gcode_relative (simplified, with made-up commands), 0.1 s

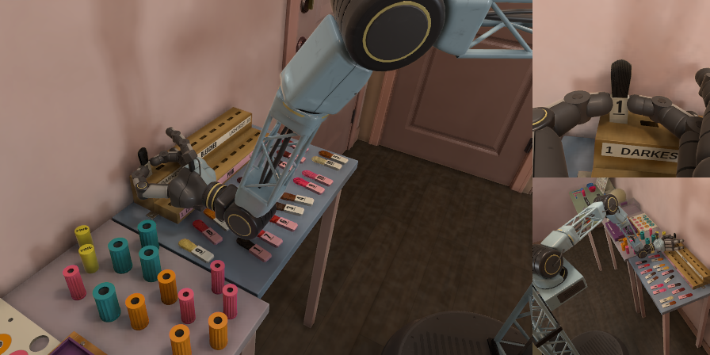R 967 2 915, 94 -33 3, -33 -94 9, 15, tips 0 -22 158, 30 95 177, 0 17 160, -30 94 176. Camera 582 703 1464, 13 -79 -60, -98 -19 5

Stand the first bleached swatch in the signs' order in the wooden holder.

G91 G1 X0.0 Y-1.0 Z-0.3 A0.0 B0.0 C0.0 S0.5
